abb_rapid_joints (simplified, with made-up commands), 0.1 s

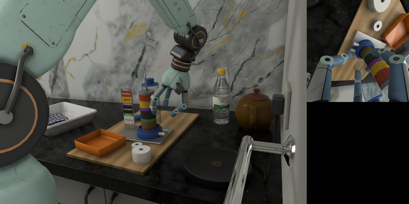R joints 28 34 92 30 55 -116, 498 -168 118, 12 34 -93, 32 88 36, 62, tips 0 -25 146, 40 23 146, -40 23 146. Torso joints 286. Base. Camera -265 -252 369, 95 16 -28, 14 -99 -7
MoveAbsJ [27.9,33.7,91.8,29.9,55.4,-116.4], v10, fine, tool0;
g_MoveTo 61.9;
Set_thumb [0.0,-25.0,146.1];
Set_index [39.7,22.9,146.3];
Set_middle [-40.0,23.0,146.2];
Set_torso [286.0];
Set_base [0.0,0.0,0.0];

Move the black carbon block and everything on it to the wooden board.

MoveAbsJ [27.1,33.6,92.1,30.0,54.9,-115.8], v40, fine, tool0;
Set_thumb [0.0,-25.5,146.1];
Set_index [40.4,23.2,146.2];
Set_middle [-40.1,23.1,146.2];
